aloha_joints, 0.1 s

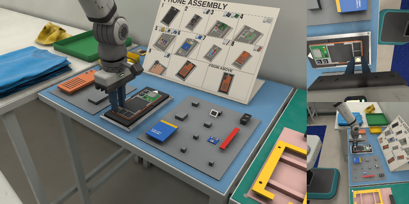R joints -18 34 117 1 29 100, 507 144 34, 0 1 -100, -99 -12 0, 19. Torso joints 487. Base. Camera 137 -374 450, 59 60 -54, 70 -71 -2
[-0.306, 0.598, 2.037, 0.023, 0.507, 1.740, 0.17, 0.487, 0.000, 0.000, 0.000]

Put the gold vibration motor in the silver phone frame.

[-0.252, 0.557, 2.029, 0.022, 0.556, 1.687, 0.31, 0.487, 0.000, 0.000, 0.000]
